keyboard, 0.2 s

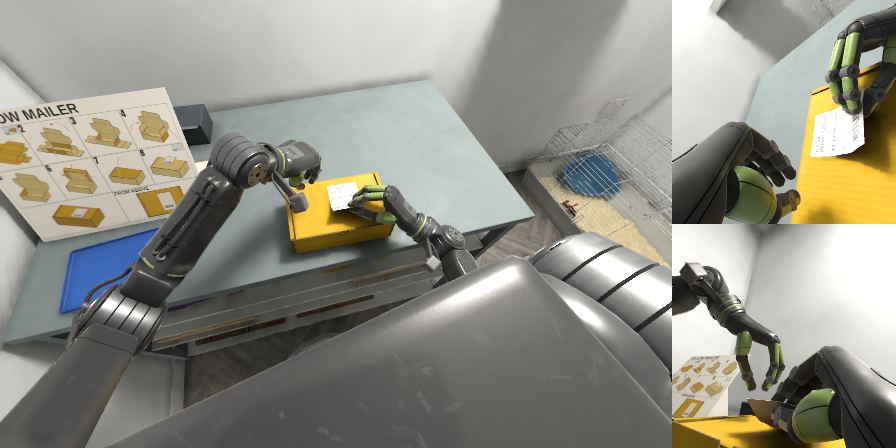R 43 493 343, -93 31 20, -18 -86 48, 0, tips 15 42 124, 21 55 125, 4 51 124, -12 50 121, -27 50 109. L -69 462 390, -5 97 23, -68 14 -72, 10, tips 15 -34 124, 21 -59 126, 4 -60 126, -12 -60 122, -28 -62 109. Base. Head -24 59. Camera 601, 0 86 51, 100 0 0

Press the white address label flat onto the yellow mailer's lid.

R> d1 L> d34 f9 w7
